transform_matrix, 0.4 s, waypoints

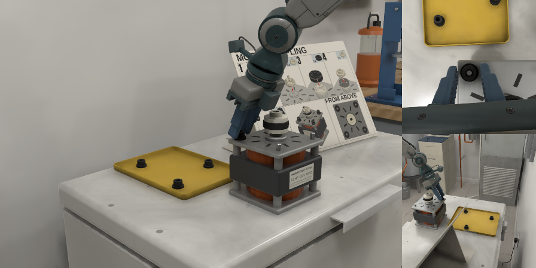R 522 197 147, 42 -1 -91, -1 -100 1, 30. Camera -85 934 423, 67 -68 -29, -72 -69 -2
matrix: 0.905 -0.014 0.424 0.522 -0.009 -1.000 -0.015 0.197 0.424 0.009 -0.905 0.147; gripper: 0.030

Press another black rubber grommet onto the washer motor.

matrix: 0.899 -0.014 0.437 0.566 -0.008 -1.000 -0.015 0.202 0.438 0.010 -0.899 0.174
